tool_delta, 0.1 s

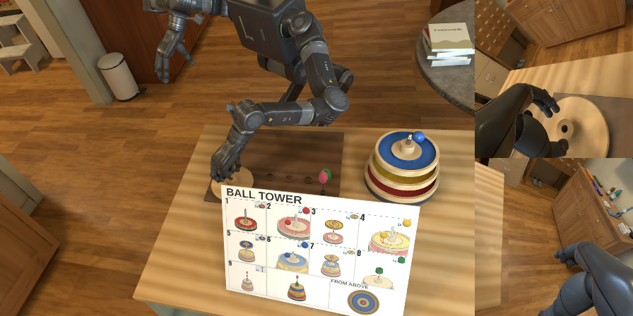R -326 624 1020, 0 100 0, -75 0 -66, 96, tips 15 -12 123, 21 106 124, 4 106 125, -13 107 122, -28 104 102. L -184 820 699, 0 100 -1, 89 0 46, 42, tips 15 -18 124, 24 -75 125, 6 -75 125, -10 -40 66, -21 -39 59. Base. Camera 885, -14 73 67, 98 19 0

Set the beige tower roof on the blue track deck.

R500500500 L500501506500500500501t499500500i500500500r500500500l500500500 B500500500
